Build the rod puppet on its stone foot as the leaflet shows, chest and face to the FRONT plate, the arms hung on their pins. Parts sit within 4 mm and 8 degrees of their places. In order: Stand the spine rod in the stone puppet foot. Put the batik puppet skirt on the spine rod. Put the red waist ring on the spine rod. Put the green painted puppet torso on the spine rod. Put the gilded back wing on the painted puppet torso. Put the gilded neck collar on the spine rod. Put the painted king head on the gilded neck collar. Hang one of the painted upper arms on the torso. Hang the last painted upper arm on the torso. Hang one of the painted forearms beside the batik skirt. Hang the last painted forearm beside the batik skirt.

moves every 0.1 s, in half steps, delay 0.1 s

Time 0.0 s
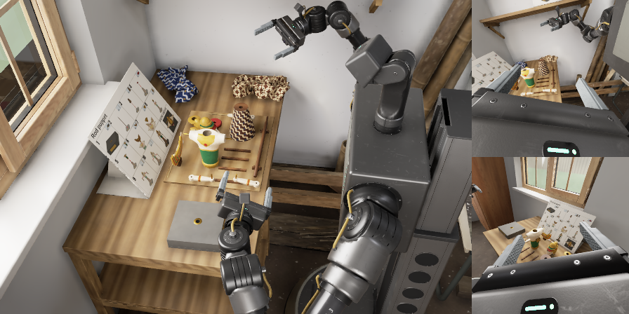C544 R514714605415512449448465578110e617748624 L497730462515507599591539483110e510761347

hold
R503508499499502497500
R505520498500504496500
R509546493497510490500
R514572490497516484500
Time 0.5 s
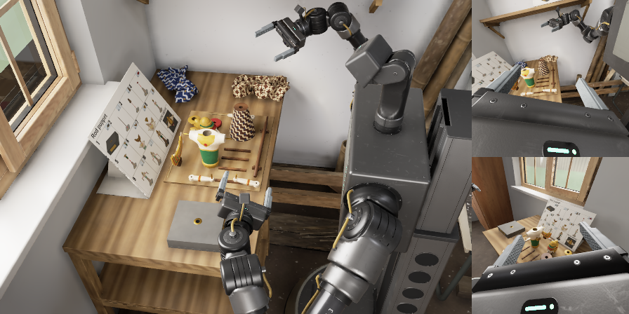C544 R515716605414514450449467579110e617749623 L497730462515507599591539483110e510761347

R520600486496522477500
R525616486495526473500
R527624484493528472500
R530626483493530472500
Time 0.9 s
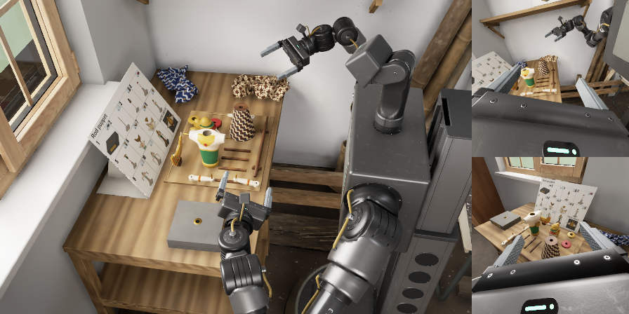C544 R519736602411526463457477587110e623759617 L497730462515507599591539483110e510761347

R530628483494530470500e552536451
R530626483494528470500e561514457
R530626483494528470500e554512458
R532628482494528470500
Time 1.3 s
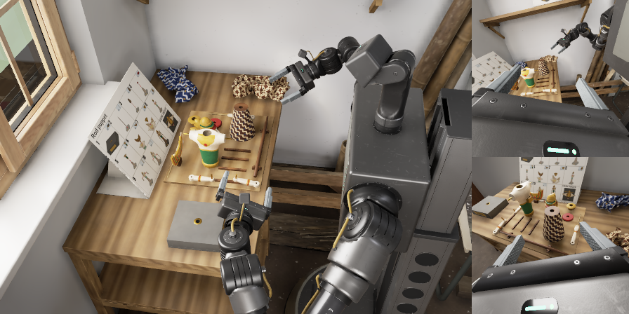C544 R524761599412542480472488595110e633767607 L497730462515507599591539483110e510761347

R532626482494528470500
R532628482494528470500e530516464
R532628482494530470500e528514466
R534628483494530470500e518524462
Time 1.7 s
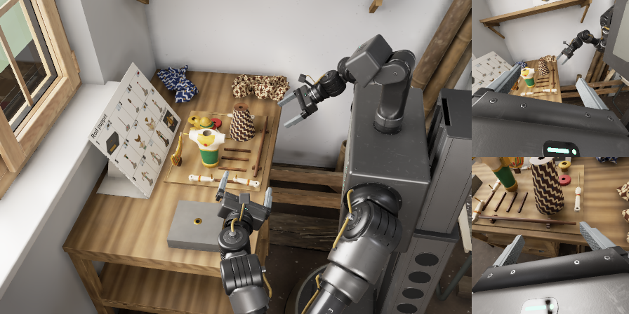C544 R530787596419559494490495599110e640772598 L497730462515507599591539483110e510761347

R534624483494528470500
R535628481494528470500
R533620480495528473500
R530606483495526475500
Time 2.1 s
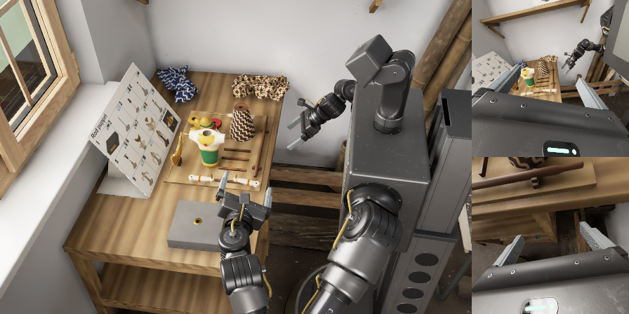C544 R537812592433574506509500600110e642779589 L497730462515507599591539483110e510761347

R525582486495520479500
R518558492497512486500
R508532495498506493500
hold
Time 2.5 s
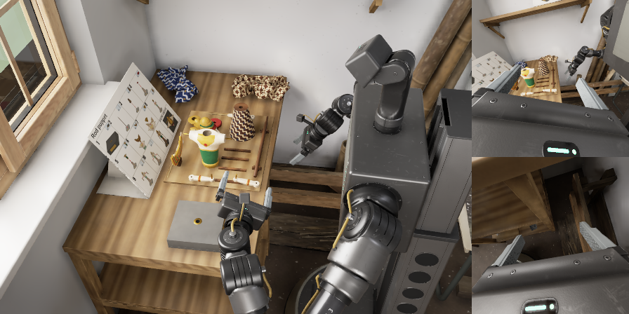C544 R541827590443581512521500598110e641787580 L497730462515507599591539483110e510761347

hold
R500500500
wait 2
R500494500e498498499 L500494500
R500486500e498488499 L500486500e500486500
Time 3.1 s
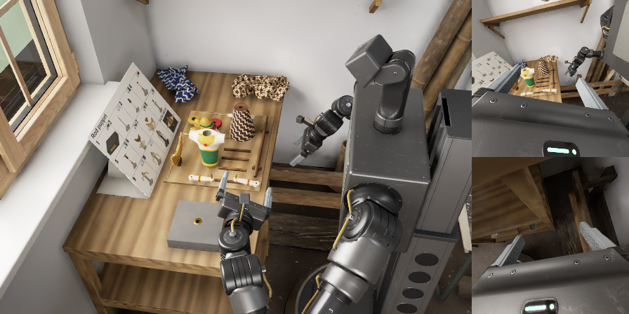C544 R542828590444582512522500598110e641787579 L497730462515507599591539483110e510761347

R500476500e499476497 L500476500e500476500
R502468501e499466497 L500466500e503466499
R502458501e500458500 L500458500e500458500
R500450500e499450508 L500450500e498452499
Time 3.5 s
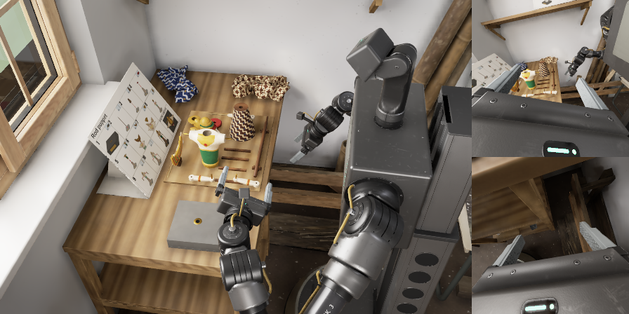C544 R542822590444582512522500598110e641783579 L497724462515507599591539483110e510757347

R500442500e497444520 L500444500e496448500
R500446500e497448514 L500446500e496452500
R500452500e498452506 L500452500e499454502
R500456500e499456497 L502456501e502456501
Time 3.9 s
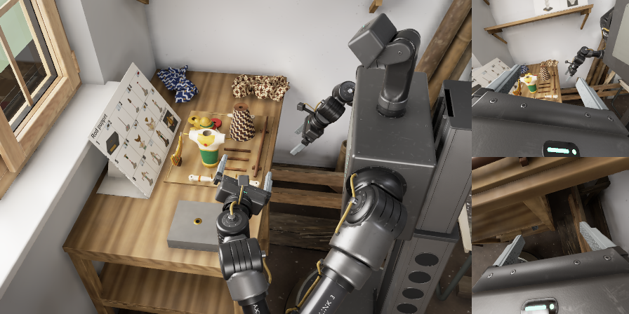C544 R542812590444582512522500598110e640773581 L497714462515507599591539483110e509747347

R500456500e500456500 L500456500e502456501
R500456500e501456498 L500456500e502456501
R500456500e500454500 L500456500e500456500
R500456500e499456497 L500456500e503456499
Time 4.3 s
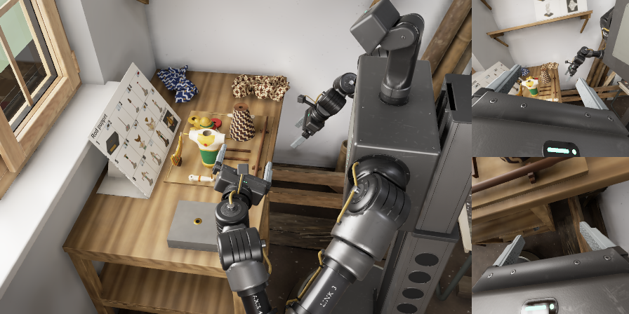C544 R542803590444582512522500598110e640764581 L497705462515507599591539483110e509738348

R500454500e497454501 L500454500e500454500
R500456500e498456499 L500456500e500456500
R500456500e500456500 L500456500e500456500
R500456500e499456502 L500454500e500456500
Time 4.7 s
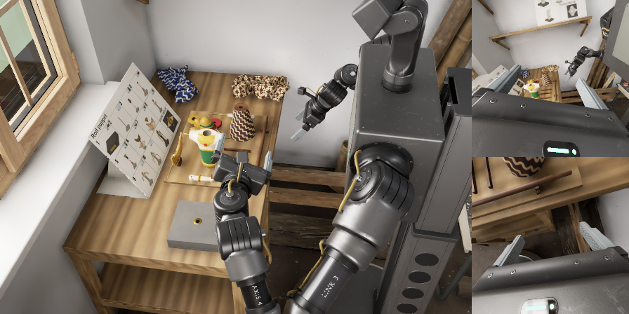C544 R542794590444582512522500598110e640755581 L497696462515507599591539483110e509730348

R500456500e499456502 L501454498e500456500
R500458500e500458500 L501458498e502458501
R500458500e499458497 L500460500e503458499
R501456498e498456499 L500458500e500456500
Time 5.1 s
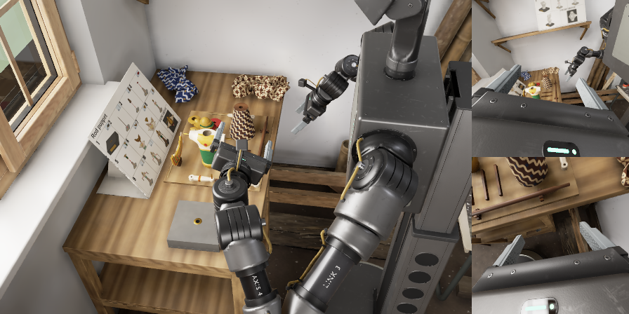C544 R542784590444582512522500598110e640745581 L497687462515507599591539483110e509719347

R500458500e499458497 L500458500e502458501
R500458500e499458497 L500456500e500458500
R500458500e499458497 L502458501e500458500
R500454500e499454504 L500454500e500456500
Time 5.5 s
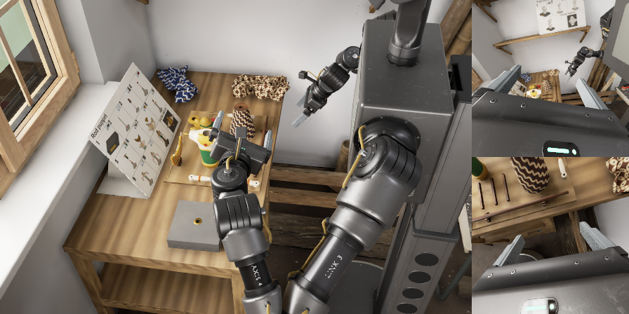C544 R542777590444582512522500598110e640738581 L497679462515507599591539483110e509713348

R500456500e500456500 L500458500e502456501
R500458500e501456498 L500458500e500456500
R500458500e500456500 L500456500e500456500
R500458500e500456500 L500456500e500456500
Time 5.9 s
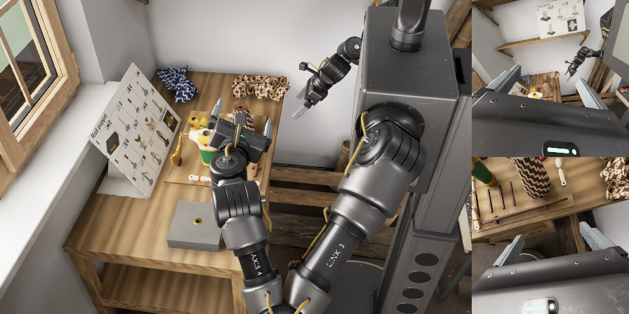C544 R542768590444582512522500598110e640730581 L497671462515507599591539483110e509704347

R500460500e498460493 L500460500e503460499
R500468500e499468480 L500468500e507462498
R500476500e500476483 L500476500e507472498
R503488499e502486490 L500488500e504484500
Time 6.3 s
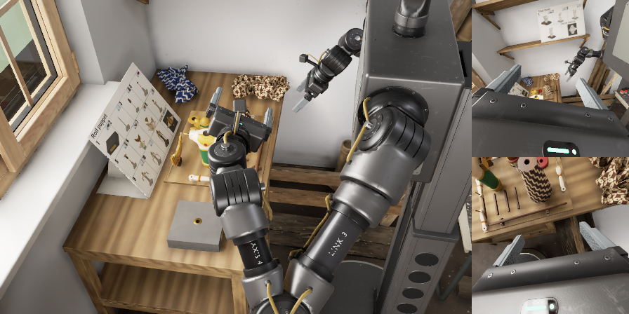C544 R541761590444582512521500598110e640722580 L497663462515507599591539483110e509696347

Re501494498 Le500496500
R500498500
hold
hold
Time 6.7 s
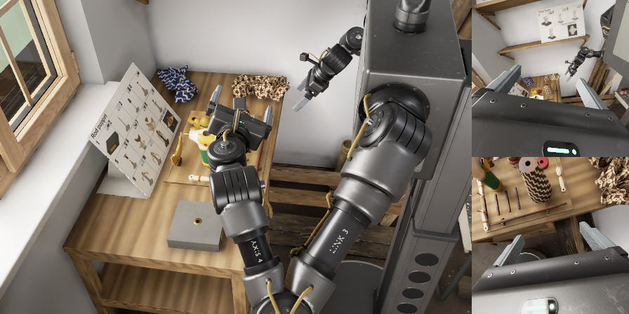C544 R542760590444582512522500598110e641720578 L497662462515507599591539483110e510694347

hold
B499500500
B490500500
B475500500
B463500500
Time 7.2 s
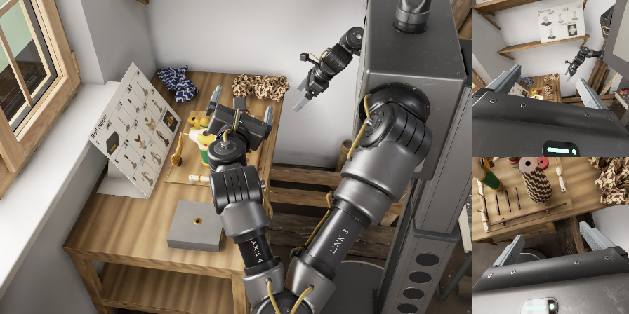C544 R543761589444582512522500598110e645720577 L498663462515507599591538483110e514694346

B460500500
B467500500
B483500501
B496500505
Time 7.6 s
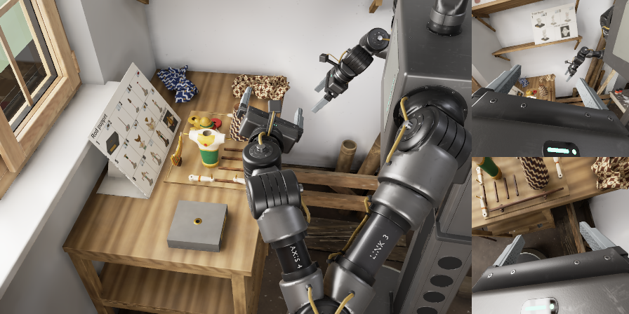C544 R559760586443581512521500598110e657720575 L516662458515507599590540483110e526694344

B501500512
B501500522
B501500532
R508496496 L515494493 B500500542
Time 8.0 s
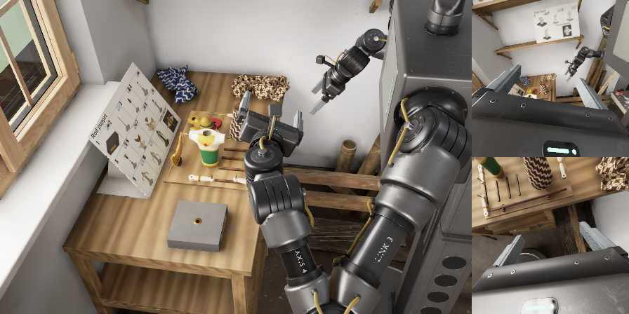C544 R554761584444582510518500598110e654720576 L513663456512507599591538486110e531694341

L506498496 B499500550
B500500558
B500500564
R498500499 L498500499 B500500571
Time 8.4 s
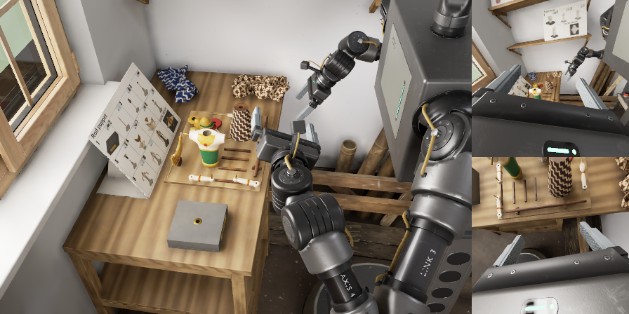C544 R539760575442582502504500600110e638720581 L518662441498507600592539499110e550694330

B500500576
L505498498 B500500580
B500500582
R498500499 B500500584
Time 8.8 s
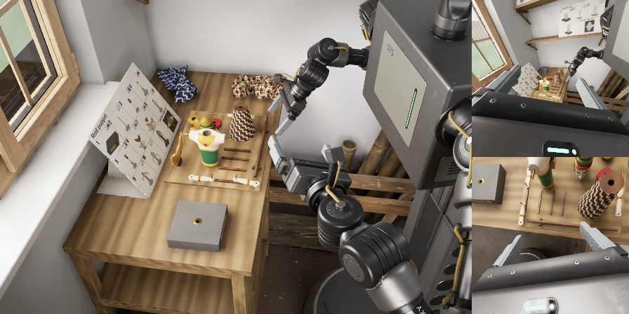C544 R517760556443582490483500598110e613720583 L525662421476507597590539519110e581694320

B500500584
B500500582
B500500580
B500500578
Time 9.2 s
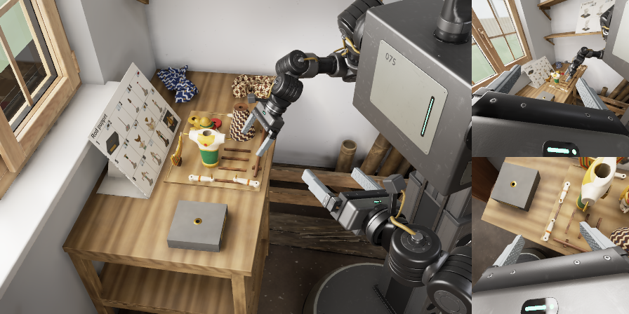C544 R498760529448582476459500591110e584720580 L538662401454507588583539540110e617694316

B500500573
B500500567
B500500560
B500500553
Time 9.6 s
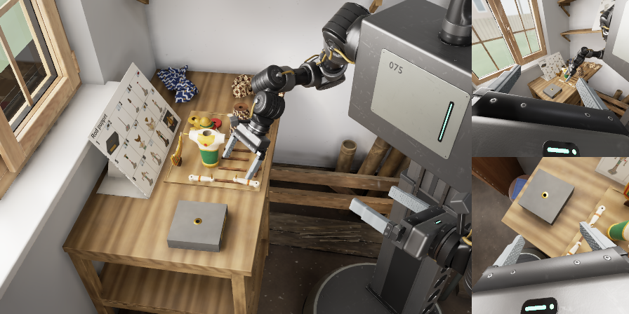C544 R487760503454582466441500580110e560720571 L554662386436507576572539557110e650693320

R501500503 B500500544
B500500536
L497500501 B500500526
R499500502 B500500516
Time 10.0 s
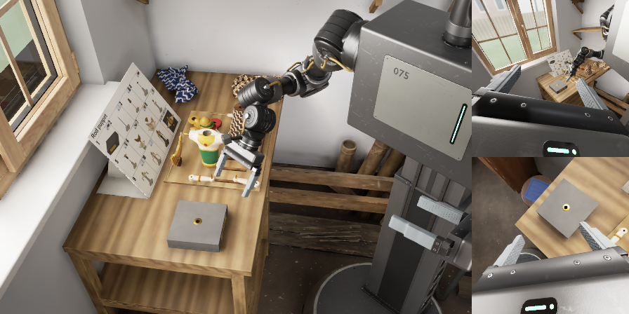C544 R483760485459582459429500571110e545720561 L567662379425507566563539567110e671694328

hold
R499500502 B508500492
B520499474
R496502500 L493502497 B533499456
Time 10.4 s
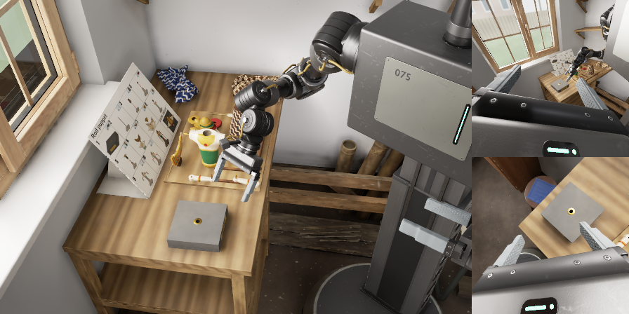C544 R483760483460582459429500570110e544720560 L567662378424507565562539568110e671694327

R493504497 B544498443
B551497435
R496502500 L492502499 B553497432
R500500504500502500500 B551497436
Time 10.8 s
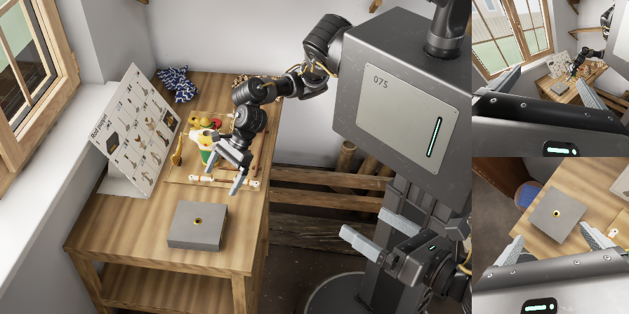C544 R474760491454582465440500580110e547720559 L541662374435507576572539558110e636694309

B544498445
B532498458
R503498499 B519499476
L510496502
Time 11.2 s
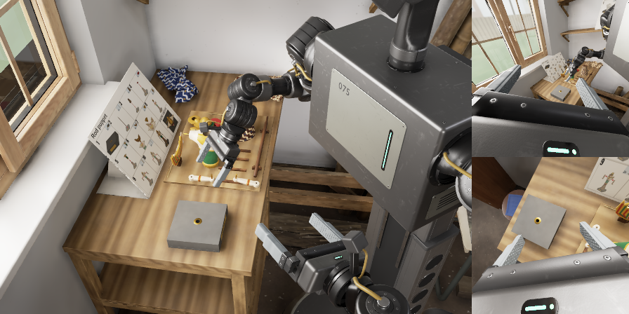C544 R465760502449582474455500589110e550720556 L512663375449507586581538545110e596694295

R506496500 L513496500
L511496500
R501500498500498500500
R496502499
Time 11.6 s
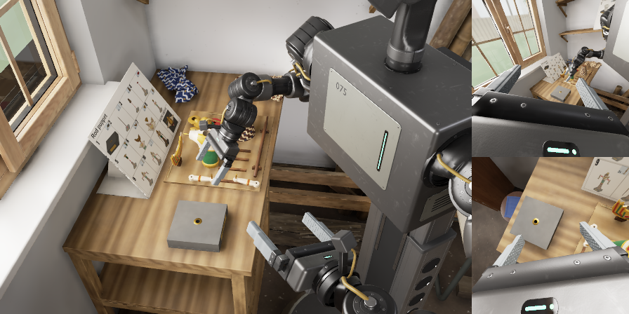C544 R465760503448582475456500590110e549720556 L511662376450507586581539544110e593694294

hold
hold
hold
hold
